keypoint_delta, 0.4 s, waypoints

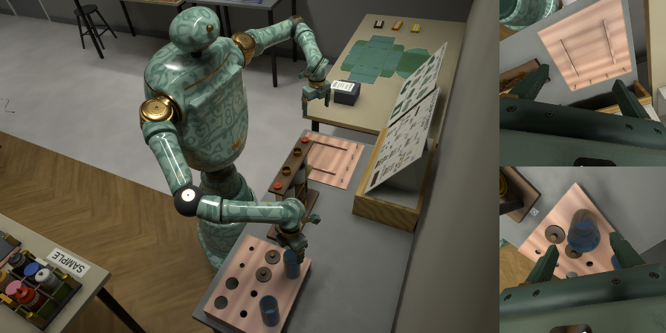R 22 1029 598, 0 100 0, 53 0 -85, 80. L 182 938 1228, 0 100 0, 89 0 45, 100. Base. Camera 1234, -8 72 69, 99 11 0

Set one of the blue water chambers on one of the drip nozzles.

R499565499500501498500500498 L500500500 B500500500
